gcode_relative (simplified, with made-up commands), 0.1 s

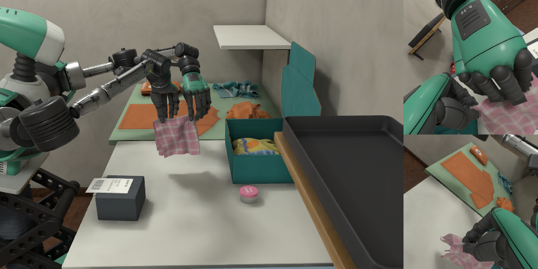R 509 -45 1006, 7 0 -100, 3 100 0, 0, tips 14 39 125, 21 51 126, 6 51 126, -13 49 123, -27 49 109. L 604 -38 1005, 5 -18 -98, -19 96 -18, 0, tips 14 -38 125, 21 -51 126, 1 -50 126, -13 -47 122, -28 -49 109. Base. Camera 594 -1141 1418, 3 92 -40, 100 -4 0

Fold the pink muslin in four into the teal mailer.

M100 (base) 12.4 -6.9 -0.6
